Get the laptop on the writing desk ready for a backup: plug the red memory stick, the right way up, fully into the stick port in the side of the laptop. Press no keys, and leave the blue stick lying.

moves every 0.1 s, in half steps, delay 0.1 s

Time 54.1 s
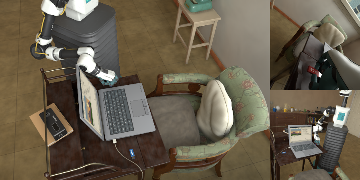C551 R465774480507599490599494511005t517532606i518561608m506545563r490543557l479542552e369735518

hold
hold
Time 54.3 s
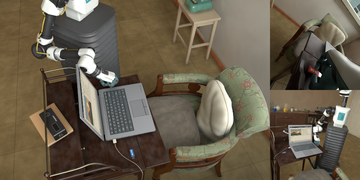C551 R465775480507599490599494510005t517532606i518561608m506545563r490543557l479542552e369735519

hold
R501498498
hold
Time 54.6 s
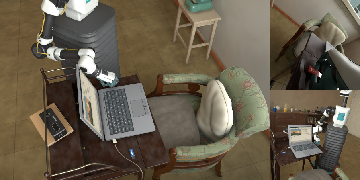C551 R465775480507599490599494510005t517532606i518561608m506545563r490543557l479542552e369735519

R501498496498500499500
R502498497496500499500
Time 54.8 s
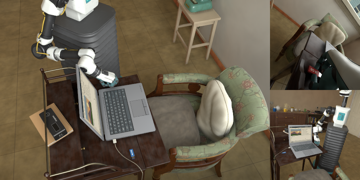C551 R465775479507599490599494510005t517532606i518561608m506545563r490543557l479542552e369735518

R503498495491500499500
R503496495490500497500
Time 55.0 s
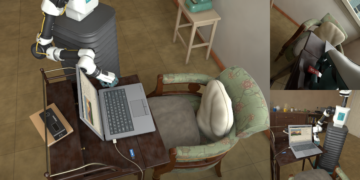C551 R465775479507599489599494511005t517532606i518561608m506545563r490543557l479542552e369735519

R502496494490500497500
R503496492491500499500
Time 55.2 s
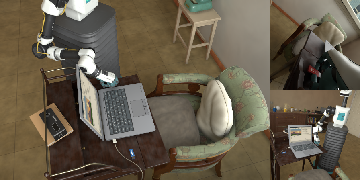C551 R465775478508599485599493511005t518532606i518561608m506545563r490543557l479542552e369736520

R503498492493500500500
R504498491i501495497m500500501
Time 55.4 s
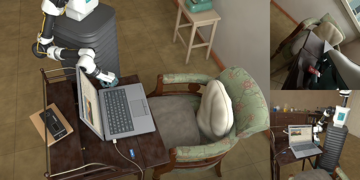C551 R465775477509598482599493511005t518532606i518561608m506545563r490543557l479542552e370736521

R503498492496500499500t499503499i501494497
R503498492t499504499i501493496m500500499r500500499
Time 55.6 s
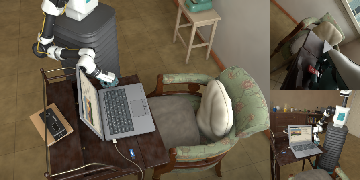C551 R465775477509598481599493511005t518532606i518561607m506545564r490543557l479542552e370736521

R504498491t499505498l500500499
R503498490t499506498i501492496
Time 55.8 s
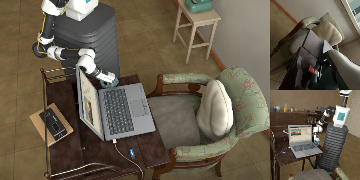C551 R465775476509598480599493511005t518532606i518560607m506545564r490543557l479542552e370736521

Rt500507497i502491495
R502498494
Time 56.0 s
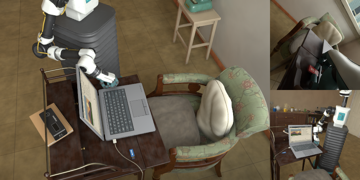C551 R466775476509598480599493511005t518532606i518560607m506545563r490543556l478542551e370736520

hold
Rt499507497
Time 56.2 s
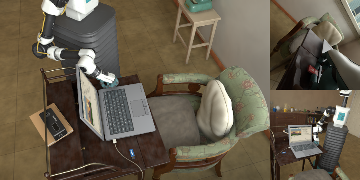C551 R466775475509598480599493511005t519532606i519560607m506545563r490543556l478542551e369736520

R502498497
hold
R501498498
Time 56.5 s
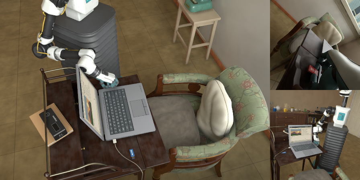C551 R466775476509598480599493511005t519532606i519560607m506545563r490543556l478542551e370736520

R502498501
R500498503
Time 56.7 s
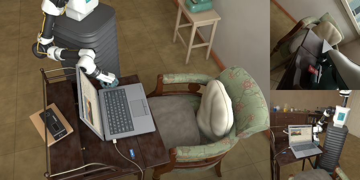C551 R466775476509598480599493511005t519532606i519560607m506545563r490543556l478542551e370736520

hold
R500498503t499505498i501492496
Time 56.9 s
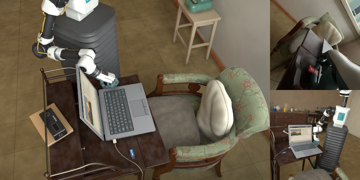C551 R466775476509598480599493511005t518532606i519560607m506545563r490543556l478542551e370736520

Rt499506498
Rt499505498
Rt499503499i501494497
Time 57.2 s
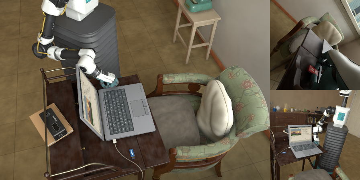C551 R465775476509598480599493511005t518532606i518561607m506545563r490543556l478542551e370736520

Rt499502499i501495497
Rm500500501l500500501
R501498498t499501500i500496498
